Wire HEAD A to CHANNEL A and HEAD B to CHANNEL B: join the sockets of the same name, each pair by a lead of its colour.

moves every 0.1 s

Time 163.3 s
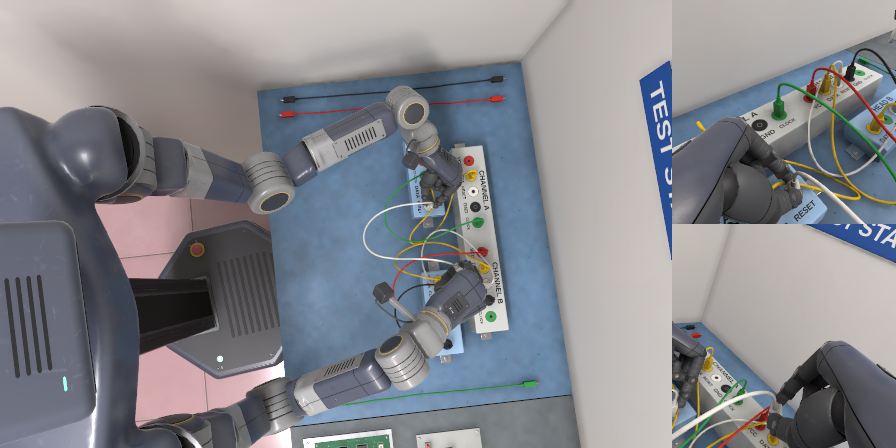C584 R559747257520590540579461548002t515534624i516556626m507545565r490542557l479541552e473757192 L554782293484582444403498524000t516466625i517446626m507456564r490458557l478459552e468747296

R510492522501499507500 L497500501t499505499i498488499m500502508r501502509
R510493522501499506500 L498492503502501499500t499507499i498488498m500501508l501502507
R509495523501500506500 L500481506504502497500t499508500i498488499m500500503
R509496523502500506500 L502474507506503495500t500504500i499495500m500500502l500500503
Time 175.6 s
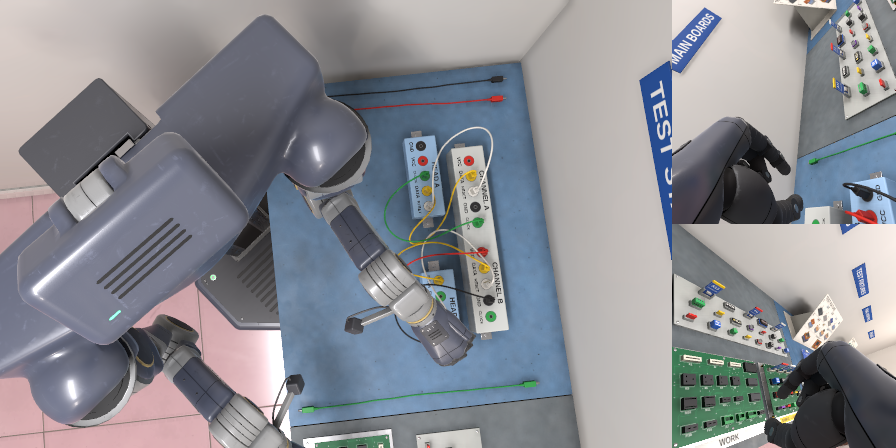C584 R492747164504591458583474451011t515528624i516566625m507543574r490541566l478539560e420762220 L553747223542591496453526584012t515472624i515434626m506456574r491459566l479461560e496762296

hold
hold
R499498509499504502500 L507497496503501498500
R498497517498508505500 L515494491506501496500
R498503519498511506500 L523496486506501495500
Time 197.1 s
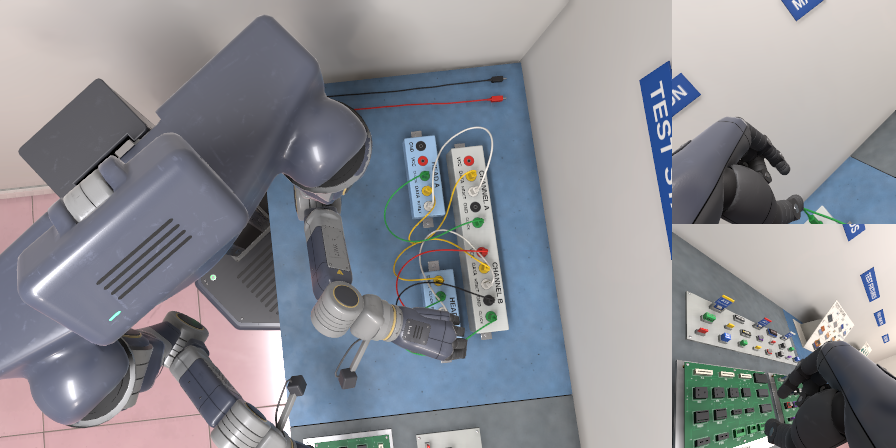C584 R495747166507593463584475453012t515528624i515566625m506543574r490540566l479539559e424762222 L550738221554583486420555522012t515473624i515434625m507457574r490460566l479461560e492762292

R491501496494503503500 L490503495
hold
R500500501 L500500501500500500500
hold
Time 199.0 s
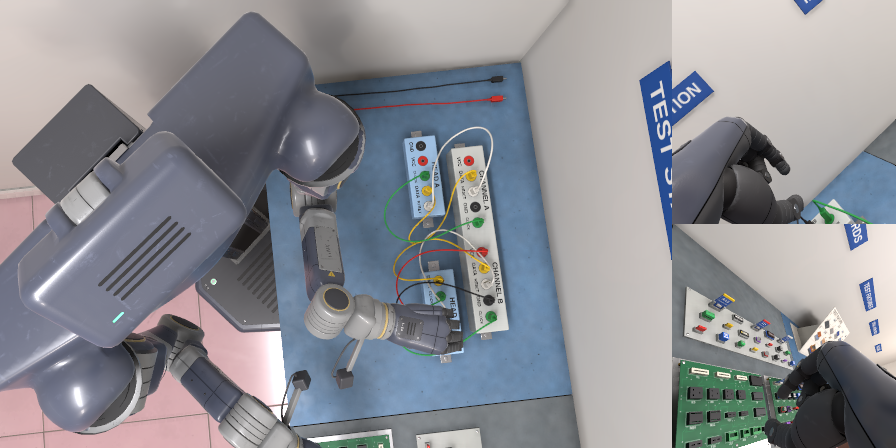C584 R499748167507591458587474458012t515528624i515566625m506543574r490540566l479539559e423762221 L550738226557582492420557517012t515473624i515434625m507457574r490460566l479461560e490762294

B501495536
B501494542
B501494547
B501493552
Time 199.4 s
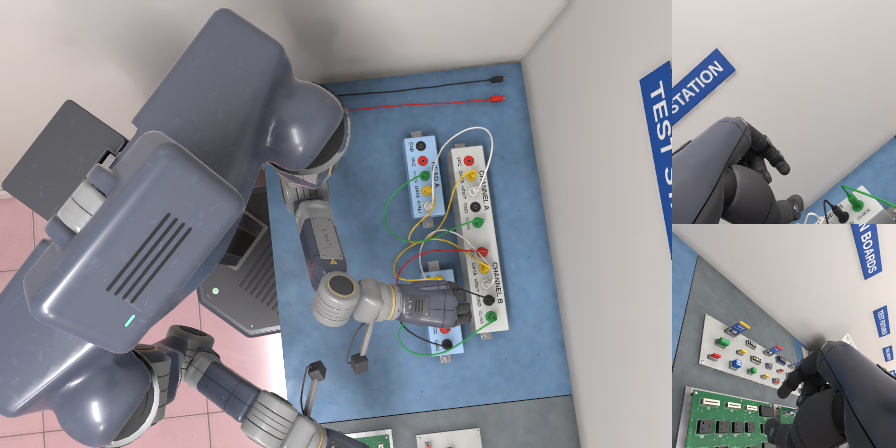C584 R511748173512591460592474470012t515528624i515566625m506543574r490540566l479539559e428762216 L554738238557582500418557506012t515473624i515434625m507457574r490460566l479461560e485762298

B501492557
B501491561
B501491565
B502491569
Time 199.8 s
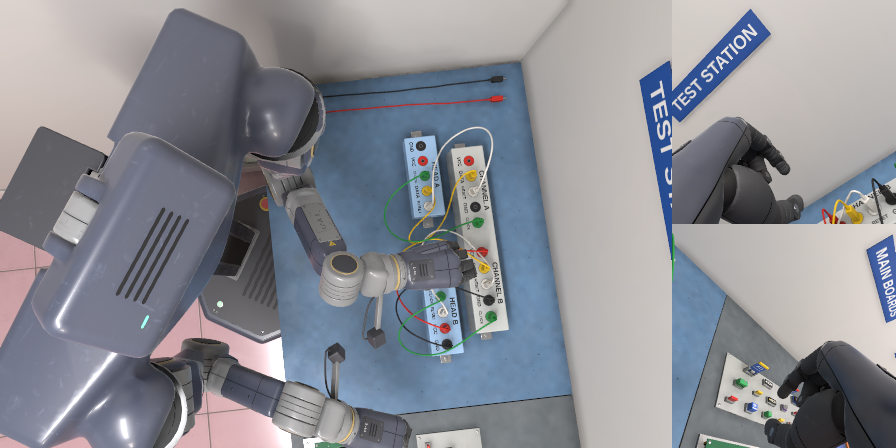C584 R527748184520591463596474488012t515528624i515566625m506543574r490540566l479539559e437762211 L556738257556582511419557490012t515473624i515434625m507457574r490460566l479461560e478762302

B502490573
B502489575
B502489578
B502489580
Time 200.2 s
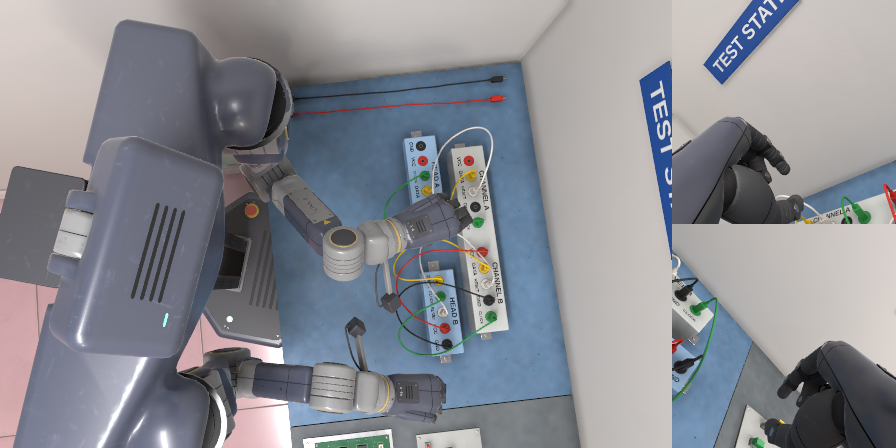C584 R543748202528591469596474511012t515528624i515566625m506543574r490540566l479539559e449762206 L555738280552582524423557471012t515473624i515434625m507457574r490460566l479461560e468762304

B502489581
B502489582
B502489583
B502489583
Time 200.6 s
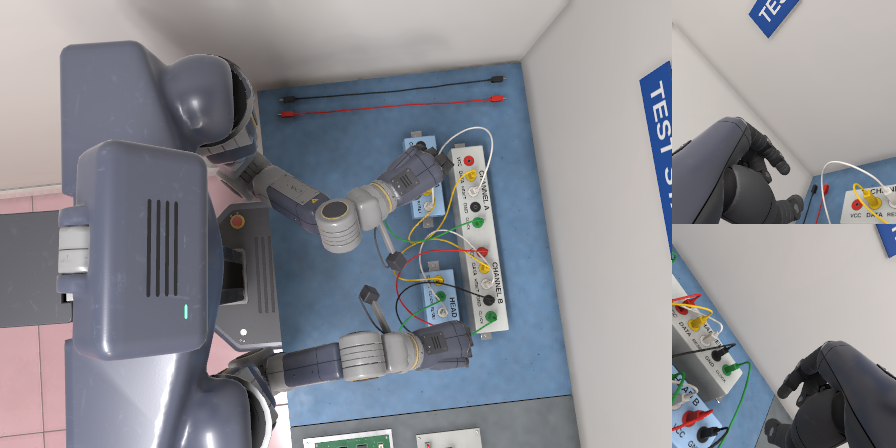C584 R555748225535591477590474535012t515528624i515566625m506543574r490540566l479539559e463762205 L546738303544582536433557452012t515473624i515434625m507457574r490460566l479461560e456762304

B502489582
B502489581
B502489580
B502489578
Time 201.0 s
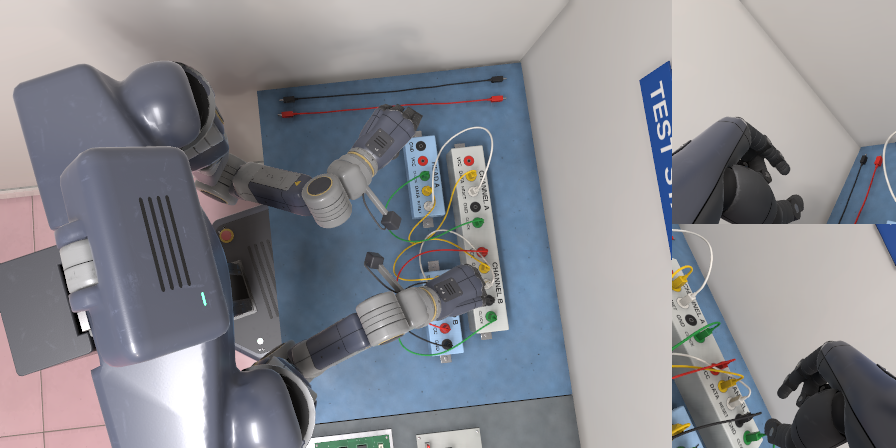C584 R561748250540591486578474557012t515528624i515566625m506543574r490540566l479539559e477762207 L533738323534582546447557437012t515473624i515434625m507457574r490460566l479461560e445762302

B502489576
B501490573
B501491570
B502491567
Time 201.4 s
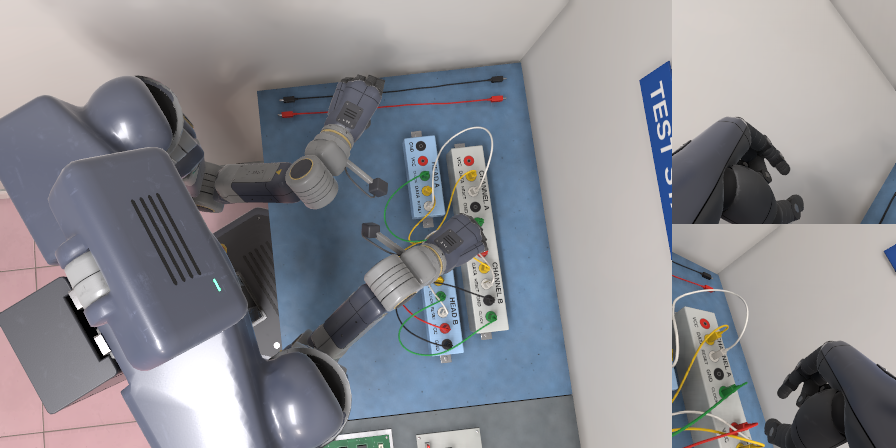C584 R561748272542591496563474573012t515528624i515566625m506543574r490540566l479539559e488762212 L516738337523582553463557427012t515473624i515434625m507457574r490460566l479461560e435762297

B502491563
B501492558
B501493554
B501493549
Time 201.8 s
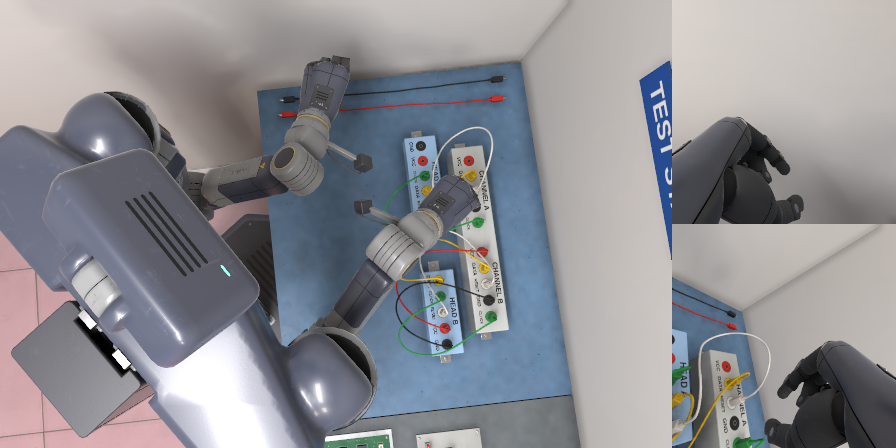C584 R557748290542591503550474583012t515528624i515566625m506543574r490540566l479539559e496762218 L502738346513582556476557422012t515473624i515434625m507457574r490460566l479461560e429762292

B501494544
B501495538
B501495532
B500496526
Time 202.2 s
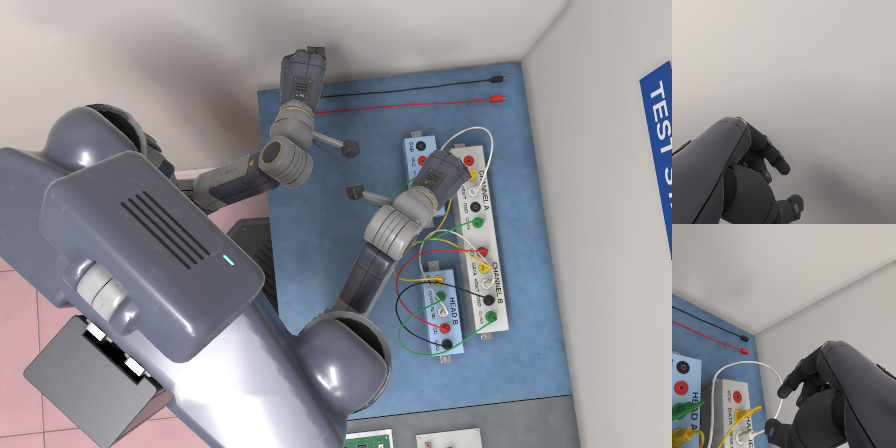C584 R553748300541591508540474588012t515528624i515566625m506543574r490540566l479539559e501762223 L492738350507582557485557419012t515473624i515434625m507457574r490460566l479461560e425762287

B500497520
B500498514
B500499508
hold
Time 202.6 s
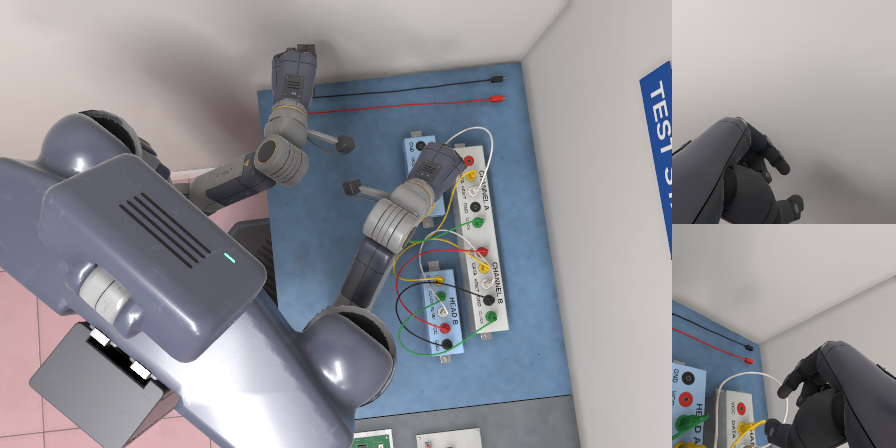C584 R551748303541591509537474589012t515528624i515566625m506543574r490540566l479539559e503762224 L489738351504582557488557419012t515473624i515434625m507457574r490460566l479461560e424762286

hold
hold
R506498505497499498500 L495503504497498503500
R514498511495498495500 L490508508495496507500
R521502518494498494500 L489515510493494510500
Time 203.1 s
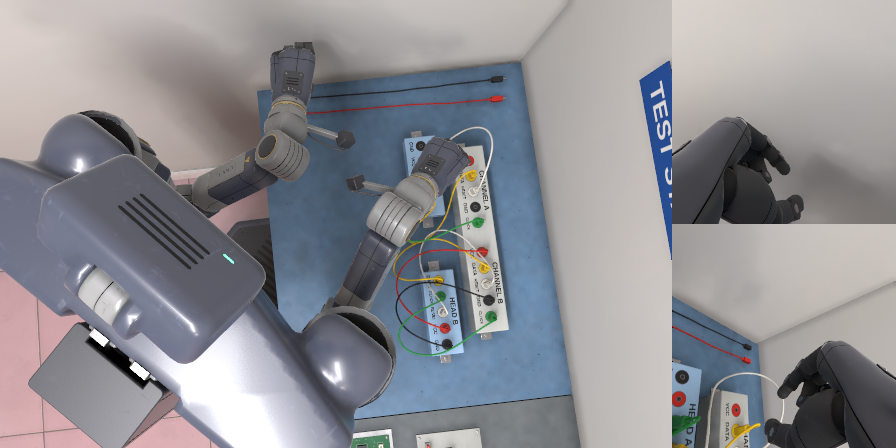C584 R554747306544590506534477591012t515528624i515566625m506543574r490540566l479539559e503762230 L486740353498584554488554416012t515473624i515434625m507457574r490460566l479461560e426762285

R526507523494498494500 L489520509492494510500
R529511526494498494500 L490522507493495511500
R530513528495497494500 L490523504493495511500
R529516529495497494500 L491525502492495511500
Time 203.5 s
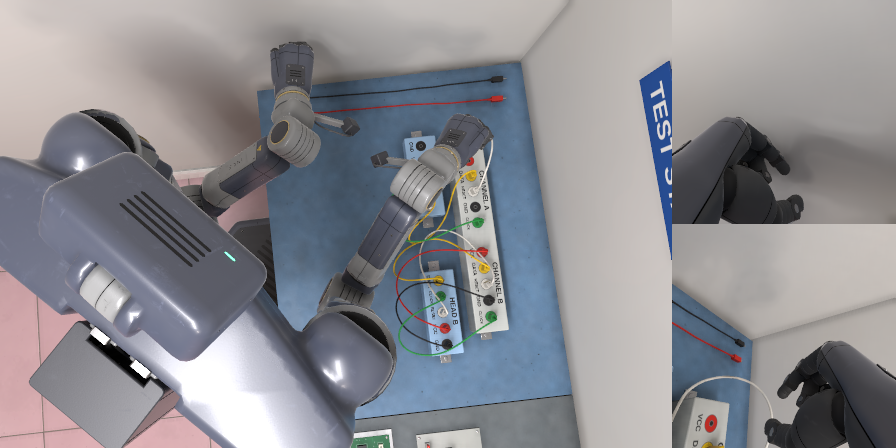C584 R568752317552586500529483594012t515528624i515566625m506543574r490540566l479539559e506760241 L481750356480588543488541410012t515473624i515434625m507457574r490460566l479461560e430761284

R528518529495497494500 L493525501492495511500
R526520530495497493500 L494525499492496511500
R525522531495497493500 L494526497492496511500
R523523531496496493500 L495526496493497512500
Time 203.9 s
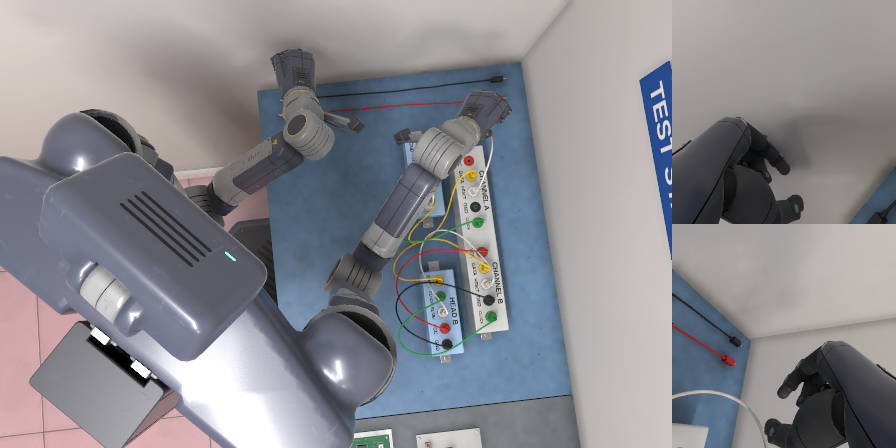C584 R580761331559580494524489596012t515528624i515566625m506543574r490540566l479539559e510758250 L478762355462587530488527405012t515473624i515434625m507457574r490460566l479461560e432761283

R520525531496496493500 L496525494493497512500
R517527531496497493500 L497525492492497512500
R514529530496496493500 L499525490492498512500
R510530529496496493500 L500525488492499511500
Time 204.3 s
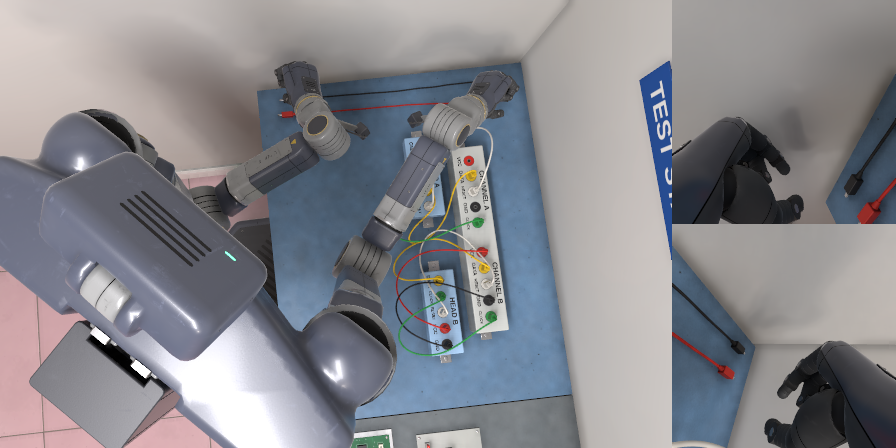C584 R589773345567573492518494598012t515528624i515566625m506543574r490540566l479539559e514754258 L476774352445581518488514402012t515473624i515434625m507457574r490460566l479461560e435760282

R505528526496496493500 L500523487492499511500e511497494
R501523520496496493500 L501520488493499511500
R498517514496496493500 L501517488494499509500
R497509507498497496500 L500509493497499505500
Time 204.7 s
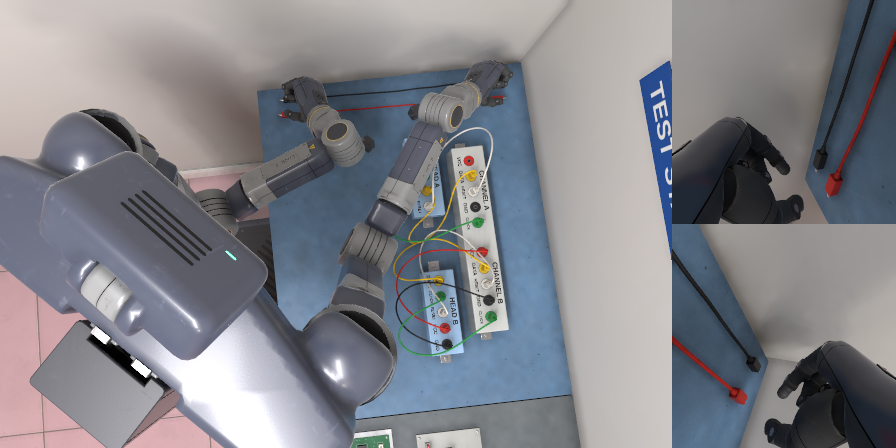C584 R591783354575565491512500599012t515528624i515566625m506543574r490540566l479539559e516751263 L476783346432573509488501401012t515473624i515434625m507457574r490460566l479461560e440759281

hold
hold
hold
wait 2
R500499500
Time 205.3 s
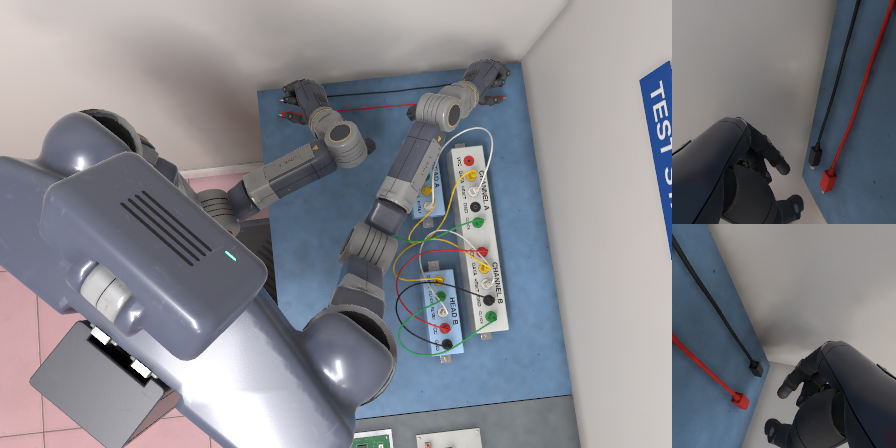C584 R591784355576565492511500599012t515528624i515566625m506543574r490540566l479539559e516751263 L476783346431572508489500401012t515473624i515434625m507457574r490460566l479461560e440759280

hold
R500498499
hold
hold
hold
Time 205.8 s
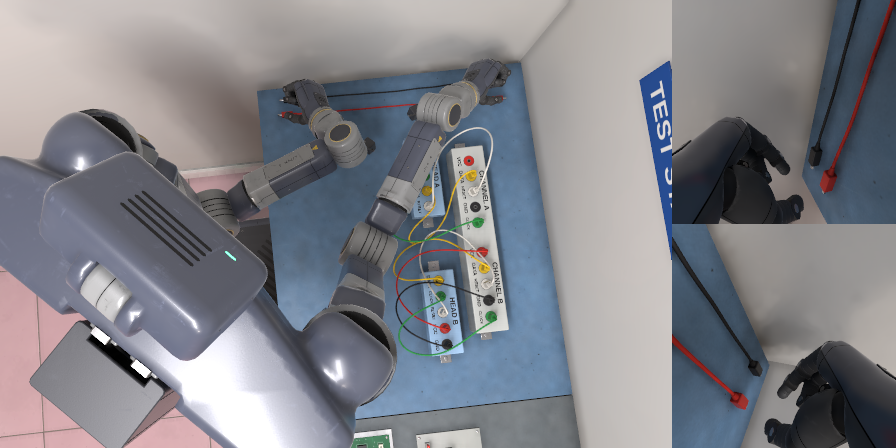C584 R591783355576565492511500599012t515528624i515566625m506543574r490540566l479539559e516751264 L476783346431572508489500401012t515473624i515434625m507457574r490460566l479461560e440759280

R499510499 L500510499
R499520499500500499500 L500520499
R500522499 L499522499
R500519500 L499520499
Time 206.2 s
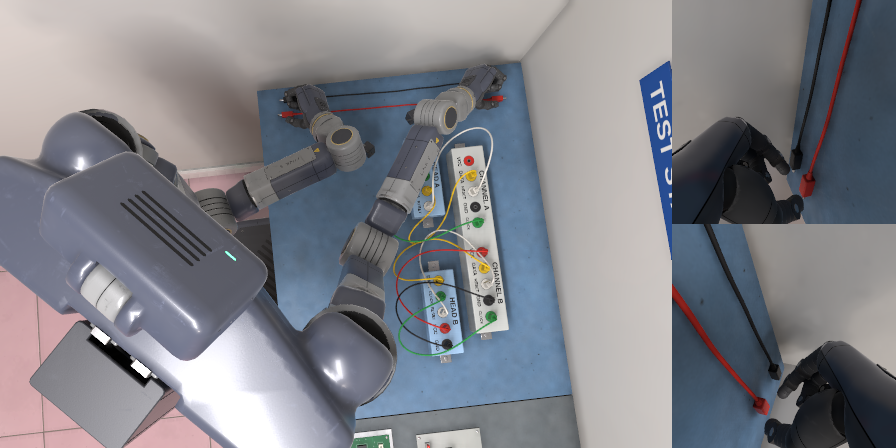C584 R591791355576564492511500599012t515528624i515566625m506543574r490540566l479539559e516751263 L477791345431572508489500401012t515473624i515434625m507457574r490460566l479461560e439759281

R499514500 L499515499
R499509499 L499510499
R499504499
R499501499 L500501499
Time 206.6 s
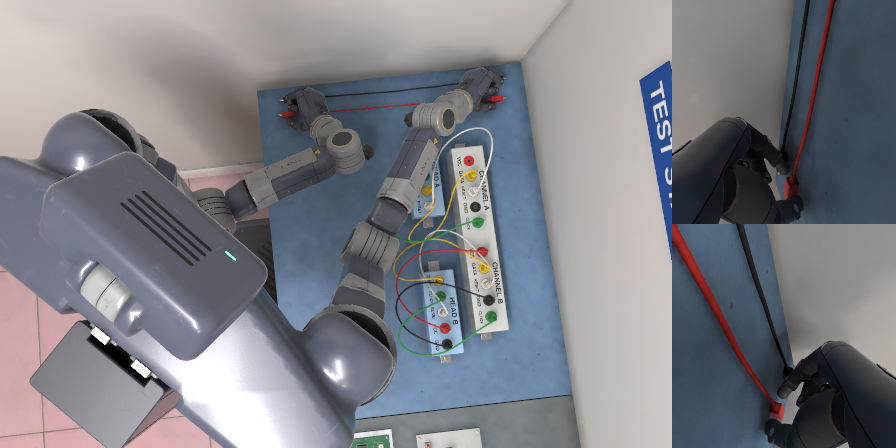C584 R591795355576564492511500599012t515528624i515566625m506543574r490540566l479539559e517751264 L477795345431572508489500401012t514472624i515434625m507457574r490460566l479461560e438760281

hold
R499500499499500500500
Lt501497499i501503499
Lt501492498i501507498m500500498r500500497l500500498
Rt500504500i500496500 Lt501494499i501506499m500500497
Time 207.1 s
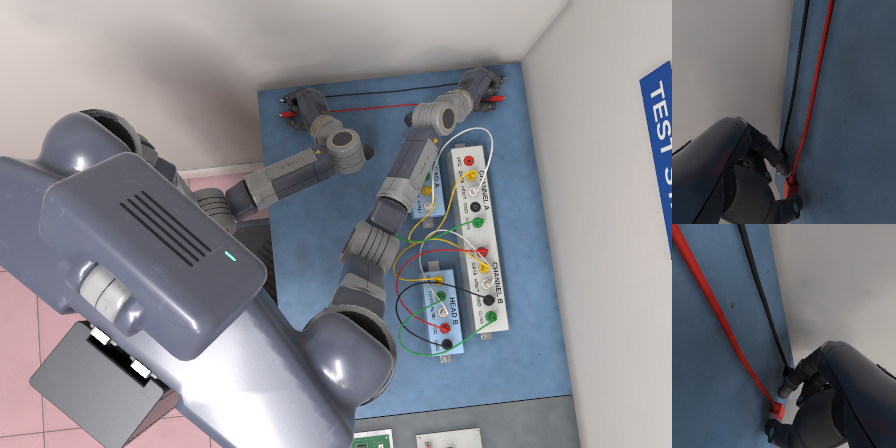C584 R591795355576564491511500599012t515528624i515566625m506543574r490540566l479539559e517751264 L477795345431572508489500401009t515470623i515436624m507457574r490460566l479461559e438760281

Rt500505500i500495500 Lt501497500m500500497r500500497l501500497
Ri500495500 L499500500i500501500m500500497r500500497l501500497
Rt500504500i501493500 Lt500499500i500501500m500500497r500500497
Rt500504500i501493500 Lt500498500i500502500m500500497l500499498
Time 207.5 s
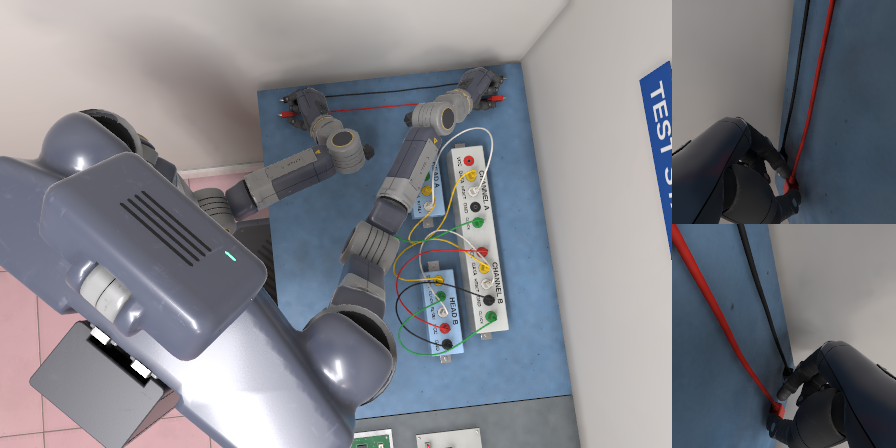C584 R591795355576564491511500599006t515533624i515564626m506543574r490540566l479539559e517751264 L477795346431572508489500401004t515467623i516439624m507457569r490460562l479461556e438760281

Rt500504500i501492499 Lm500500497r500499498l500499498
R500500499500500500500t500504500i501491499 Lt501497499i501503499r500499498
Rt500501500i501493499 L499501499t501496499i501504499m500499498r500499498l500499498
Rt500504499i501492498m500500499r500500499 Lt501495499i501505499m500499498r500499498l500499498
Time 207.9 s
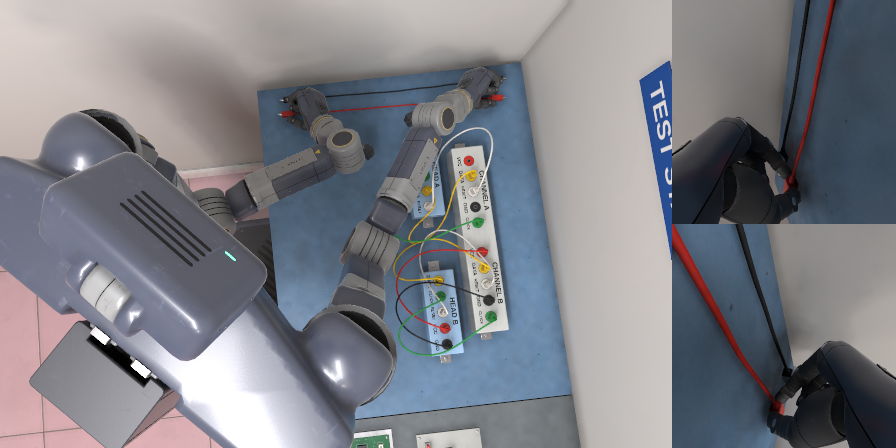C584 R591795355577564492511500599001t515535625i515559627m506543574r490540566l479539559e517751264 L477795346431572508489500401002t515465623i516440624m507457567r490459559l479460554e438760281

R500501498t501509497i502489496m500500497r500500497l500501498 Lt501495499i501507499m500499498r500499498
Rt501512496i502486495l501500497 L499501499499500500500t501494499i501508498m500499498r500499498l500499498
Rm500500497r500500497 Lt501494498m500499498
Rt501512496i502485495m500500497r500500497l501500497 Lt501493498i502510497r499499498
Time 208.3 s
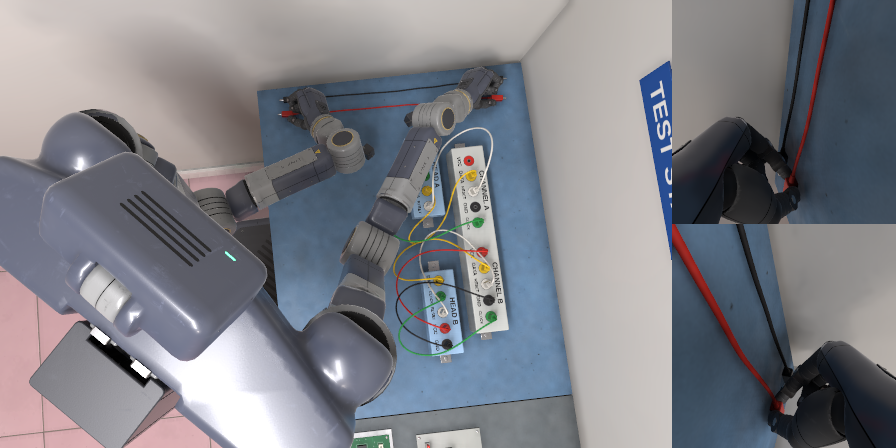C584 R591795355577564492511500599000t515536624i516559626m506543572r490540563l479539557e517751264 L477795346431572508489500401002t515464623i516441625m507455564r490458557l478458551e438759281

Rm500500497r500500497
Rm500500497r500500497l500500498
R500500499t502512496i503483494m500500497r500500497l500500498 L499500499t501491497i502511496
R499494499500501502500t502513496i503482494m500500497l500500498 L499495499499501498500t501490497i502512496
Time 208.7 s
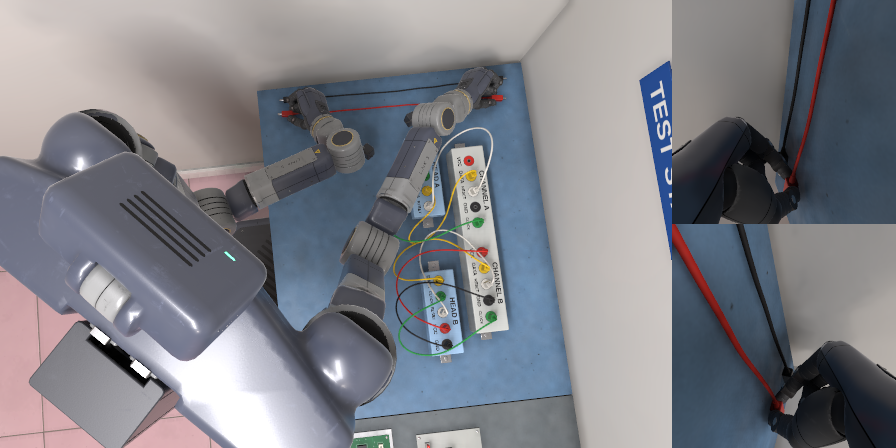C584 R591795355577564492511500599000t515537624i516559626m506544568r490540560l479539554e517751264 L477795346431572508489500401001t515464623i516441625m507455563r490457556l478458551e438760281

R499487498500502504500m500500497r500501497l500501498 L500488498499502496500
R498476499501504506500t501512496i503485495m500500497 L500477498499503493500t501494498i501507498
R498468499501507509500t501508498i502490497m500500497l500501499 L500470498499504490500t501497499i500503499
R498463498501508512500t500507498i501492497m500501498r499502499l500501499 L501466498499504489500m499500501r500500501l500500501
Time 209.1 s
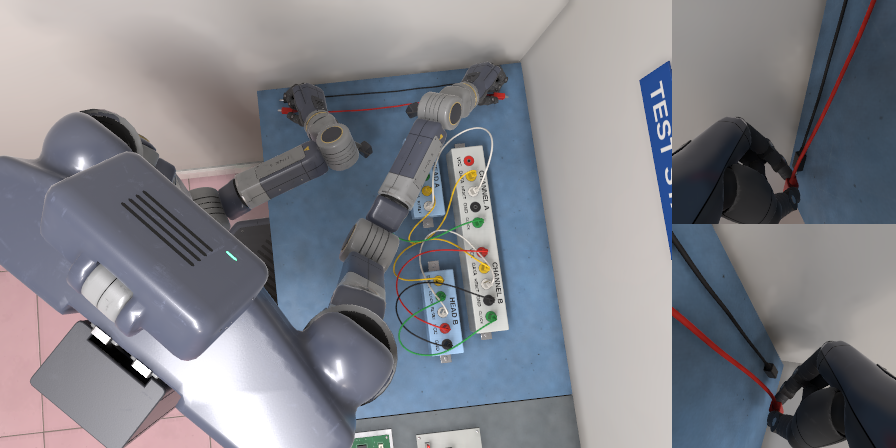C584 R590786354569571487517501598000t515536624i517558626m506544564r490541557l479540552e517750266 L477786345439579510484500401002t515465623i517442625m507455563r490457556l478458551e434760282

R498461497502509514500m500501500r499502500l500501500 L502465497498504489500
R497461496503509515500 L502466496498505489500m500501501r500500502l501501501
R497462494503509514500t501508498 L503466495498505489500
R497462492504510514500t501509497i501491497 L503466494498504489500
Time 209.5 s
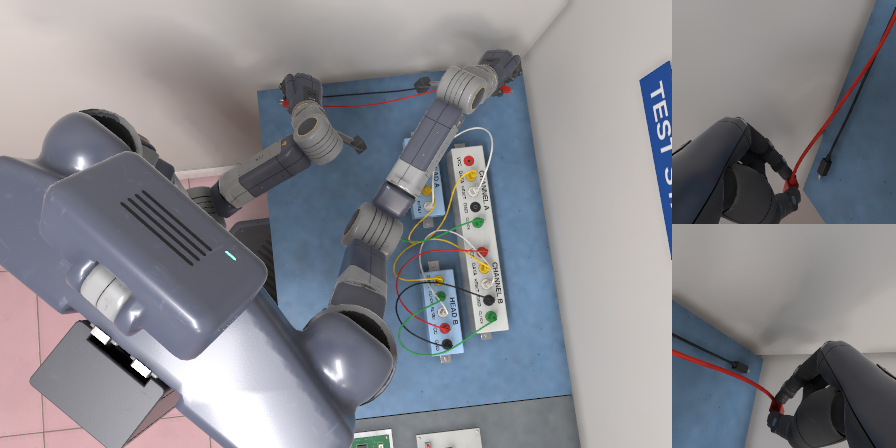C584 R589770352550585482530502595001t515535625i516558626m506545564r490542557l478541552e518745272 L479771344455589511477500403002t515465623i516441625m507456564r490457558l478459552e434761282

R498462491504510514500t501508498 L504467493497504489500
R498463489504510514500t501509497 L505467492497504489500
R497464487505510513500t501507498 L506467492497504490500e520494491
R497465484506510513500 L507468491497505490500e523492490
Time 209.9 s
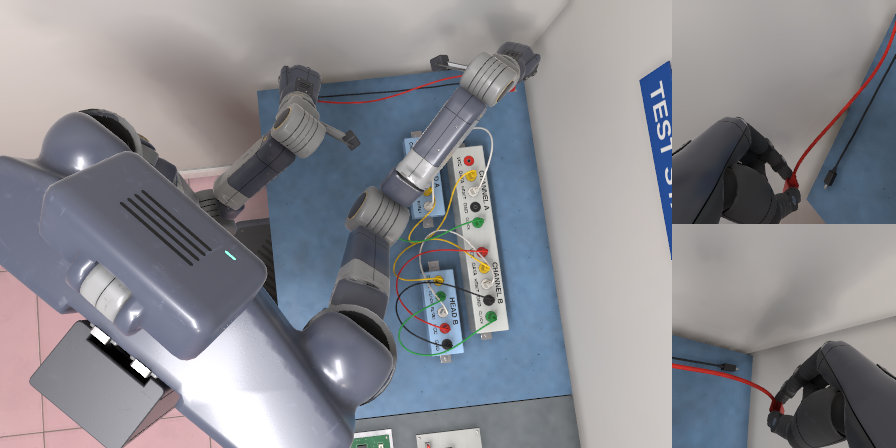C584 R587754348528594483544503590001t515536624i516558626m506545564r490542557l478541552e520738278 L482757341471595509471500404002t515465623i516441625m507456564r490457558l479459552e440759280

R497466482506510513500t501508497 L508469489497505489500e524492492
R496468480506509513500 L509471489497504489500
R495469478506509513500t501510497i502489497e501488510 L512472489496504490500e530486488
R494472474507510512500t501511497i502488496m500500499r500500499l500500499 L516473488496505490500e532480480
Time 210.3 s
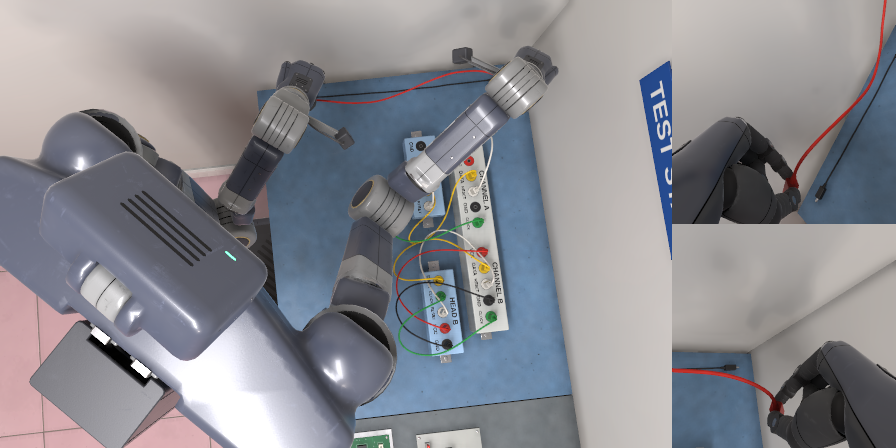C584 R584740340506599490556504583001t515536624i516558626m506545564r490542557l478541552e521733283 L488744336488599506464501407002t515465623i516441625m507456564r490457558l479459552e452754276

R493477471508510512500t501513496i502486495 L519476488496505490500e530477476
R492485467508510512500t501514496i502485495r500501499 L522481489496505490500e527476475
R491494465508510512500t502515495i503484494m500500499 L525487491496504489500e520480481
R490507467508510512500l500501500 L528494495495504489500e513487491
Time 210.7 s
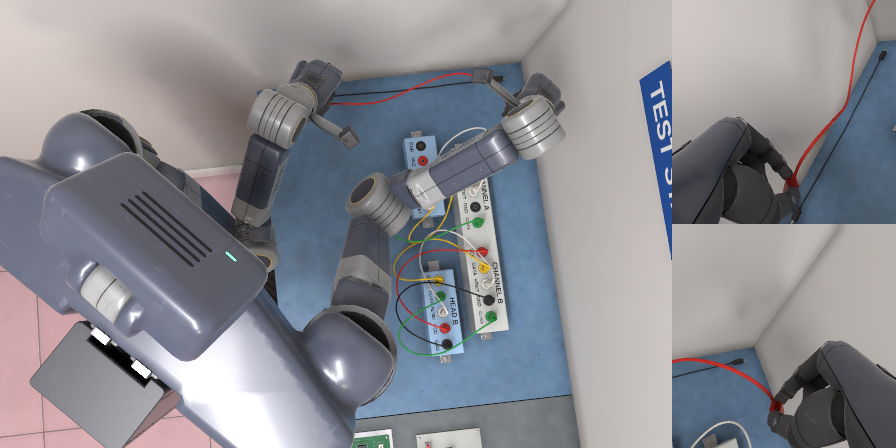C584 R580733326487599504567505574000t515536624i516558626m506545563r490543556l478541551e520734283 L499735331504600499457501410002t515465623i516441625m507456564r490457558l479459552e463744266

R490519472509510511500 L530500499495505490500e508493498
R492528478510510510500t501512496i502486495 L529506503495505490500e505497502
R494532483510510510500t501508498i501490497 L528510506495504489500t501495499i501505499e502500503
R495535487510510510500t501507498i501492497m500500501 L527513509495504489500t501493498i501507498r500500499
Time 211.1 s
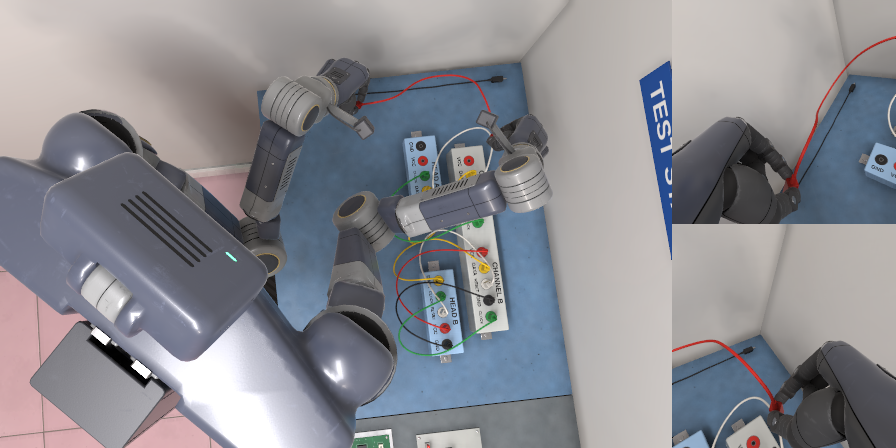C584 R577745317473594522577507563000t515536624i516558626m506545563r490543556l478542551e513743275 L513737332519598490451501413002t515465623i516441625m507456564r490457558l479459552e466742266

R495536490510510510500r500499501l501499501 L525516511495505490500t501492498i501508497m500499499l500499499
R496537493511510509500m500500502 L523518513495505490500t501490497i501509496r500500498e498507513
R497537495511510508500 L521519514494504490500t501489497i501510497e497507514
R498535496510509507500 L519521516494504490500t501488496i501510496e499505512
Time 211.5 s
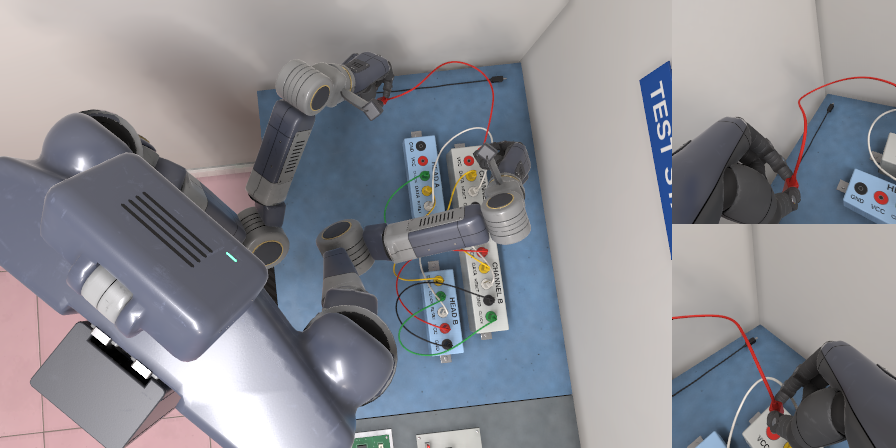C584 R575761314465584542585509552001t516536624i516558626m507545565r490542557l478541552e504752263 L525745337532593480445501417001t515465623i516442624m507455563r490457556l478458551e466744270

R498531497509508506500 L517523516494505490500
R499524497507506504500t500507498i501490497 L512522512494505490500i502512496m500500499
R499517498504504502500 L507518509495504491500
R498509499 L502510505497502495500t502491497i502509497r500499499
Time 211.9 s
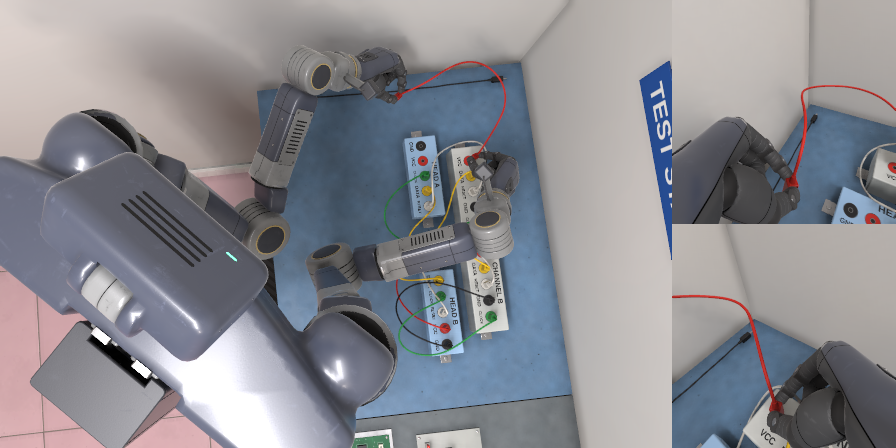C584 R575772314464577554589510545001t515536624i516558626m507545565r490542557l478541552e500757254 L532754342543585469439502421001t515464623i516442625m507455563r490457556l478458551e465746275

Lt501495499i501505499
Lt501496499i500504499m500500501r500500501
Ll501501501
R500499500501500500500 Lm500501502
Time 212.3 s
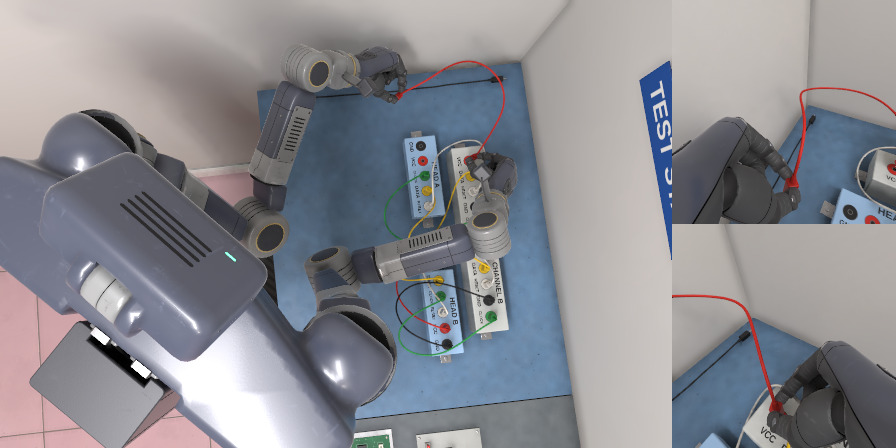C584 R575773313465577554589510545001t515535624i516558626m507545565r490542557l478541552e499757253 L532755343544584468439502421002t515465624i516441625m507455563r490457557l478458551e465746275

hold
R499499499
Rr500500501
R498501500500500498500t500508498i502489497
